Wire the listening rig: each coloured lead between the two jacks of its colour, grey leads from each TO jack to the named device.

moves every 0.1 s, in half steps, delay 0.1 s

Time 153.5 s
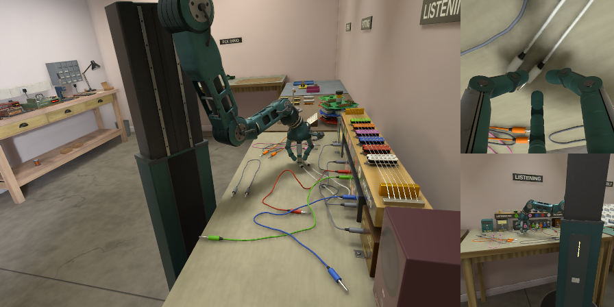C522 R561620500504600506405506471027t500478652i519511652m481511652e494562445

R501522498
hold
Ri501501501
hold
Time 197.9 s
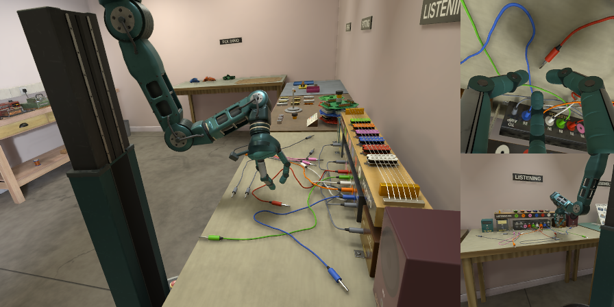C522 R524601431524597493543496590028t500478652i519511652m480511653e455563450

R501500496
hold
hold
hold
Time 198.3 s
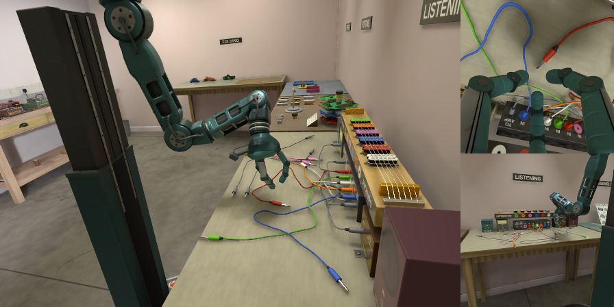C522 R524601431524597493542496591028t500478652i519511652m480511653e455563451

hold
R500522510499498508500
R504548520499496516500
R508578531499494527500
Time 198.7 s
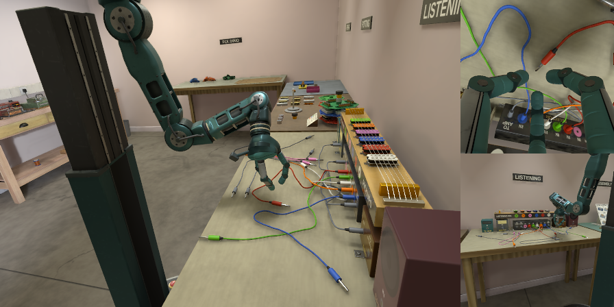C522 R524605433519598493541499591028t500478652i519511652m480511653e456562451

R507594535498494533500
R503582528498496525500
R501556514500498512500
R499528504
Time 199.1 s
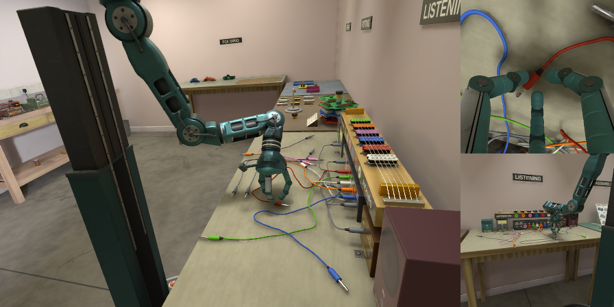C522 R525622438502600492538506592028t500478652i519511652m480511653e464560453

hold
hold
Ri501500501
Rt500502500i500500501m503498500
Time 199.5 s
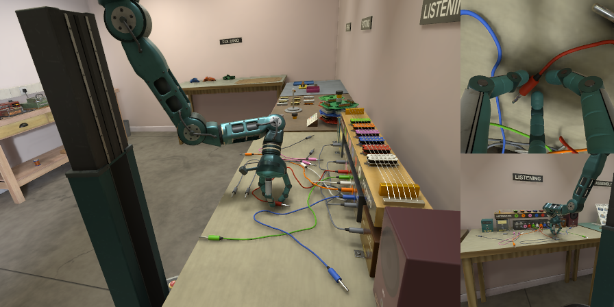C522 R525622438502600493538506592028t500478652i519511651m481511653e465560453

Rt500504500i498499501m505497500
R500504498t500504500i497499501
R500506498t500504501i497498501m505497500
Rt500504501i497498501m505497500
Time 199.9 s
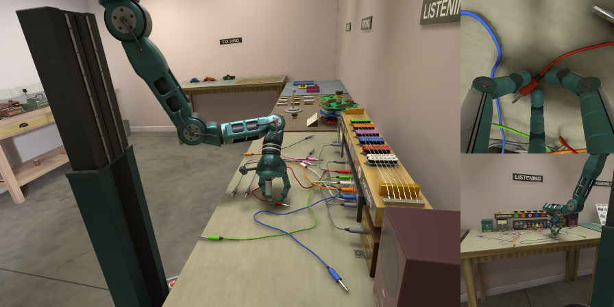C522 R524622439502600493538506592019t500482652i516509652m485509653e465560453

R502508498t500499500i497498501m505497500
Rt500499499i496498500m501499499
Ri496498500m500500499
Ri496498500
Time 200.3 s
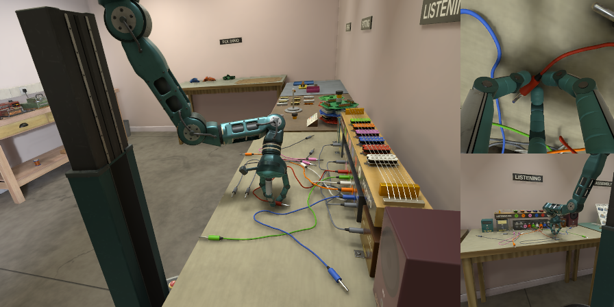C522 R525622439502600493538505592016t500481653i513507652m487507652e465560453

hold
R500508498i497498501
Ri497498501
R499504496i497498501
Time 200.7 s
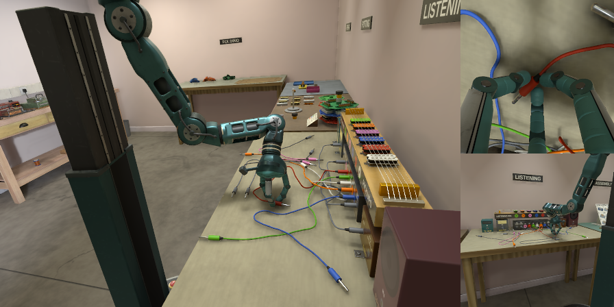C522 R524622439502600493538505592014t500481653i510506652m487507652e465560453

R501488496i496498501
R503466495500498500500i496498500
R518430497500492498500t500507497i492495495m508495496
R532406498499486496500t500515493i484491488m517490490
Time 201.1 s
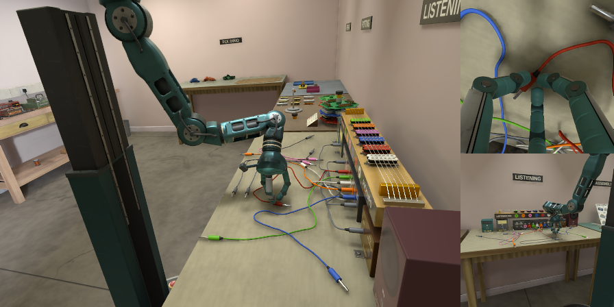C522 R526616438503600493536505593008t500483652i506503652m488507652e465560453

R557404498501484496500t500519490i479488483m523487484
R577416498504484497500t500499503i501500503m500500503
R591422495504484499500t500497504m500500503
R595426495502482502500t500499503
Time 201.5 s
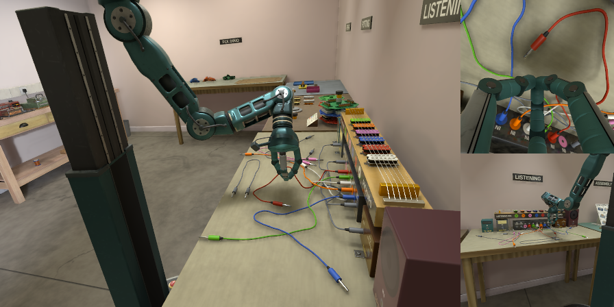C522 R540597438506600496525503597003t500488652i505503652m491505653e477554453

R597430494502482500500t500503501m505497500
R592438493502484498500t500505500m506497499
R576466492502488498500t500505500
R555494492501492496500t500506500
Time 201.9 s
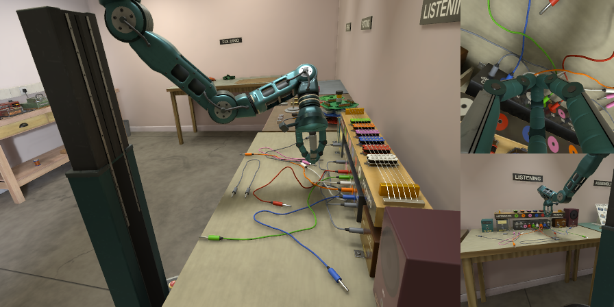C522 R559585436506600498514502599000t500490653i506503654m492504654e493542453

R531506494t500505498i493496496m508496496
R512504498500498498500t500505497m508495496
Rt500504497i494496496m507496496
Rt500505497i493496496m508496496
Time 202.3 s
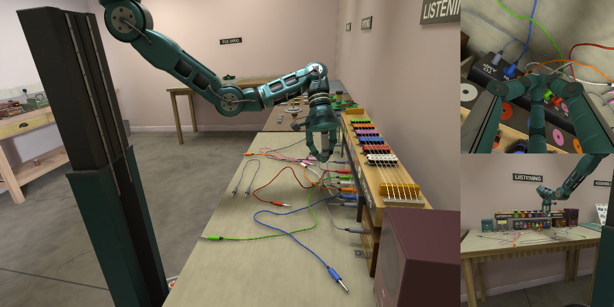C522 R563586436507600498512501599000t500492653i506503654m493504654e496539453

hold
Rt500505498m507496496
R500500498i494496496
hold
hold
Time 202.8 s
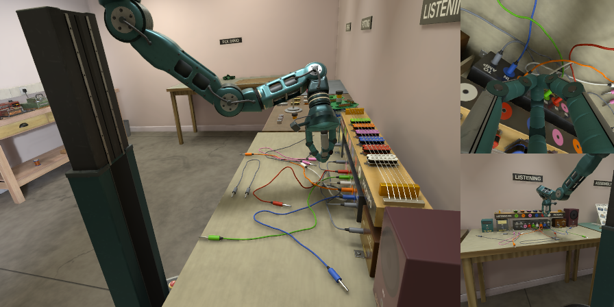C522 R563586435507600498512501599000t500492653i506503653m493504654e495539453

hold
R484506501500502498500t500504497i494497496m506496496
R464512501500504498500t500500498i499500497m501499497
R437524501499506496500t500491499i508505499m493504499
